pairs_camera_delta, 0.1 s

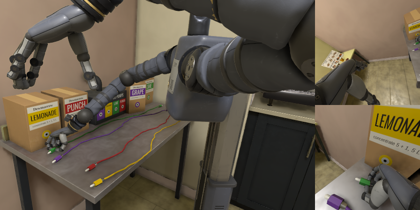R -493 226 911, -17 97 -17, -97 -13 18, 4, tips 18 33 106, 19 60 107, 6 44 66, -10 40 59, -21 40 53. L -181 -42 359, -8 95 30, 99 5 10, 96, tips 15 12 123, 21 -106 124, 4 -106 125, -13 -107 122, -28 -104 102. Base. Camera 523, 8 -95 -30

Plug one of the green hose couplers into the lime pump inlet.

R: position x=+0 y=-8 z=-3 rotation rx=+0.0 ry=+0.5 rz=+0.1 grip=-4 thumb thumb_x=+2 thumb_y=+21 thumb_z=-12 index index_x=+4 index_y=-21 index_z=-13 middle middle_x=+0 middle_y=+0 middle_z=-2 ring ring_x=+0 ring_y=+1 ring_z=-2 little little_x=+0 little_y=+1 little_z=-1 | L: position x=-1 y=+0 z=+0 thumb thumb_x=+0 thumb_y=+0 thumb_z=+0 | base forward=+0 left=+0 turn_left=+0.0
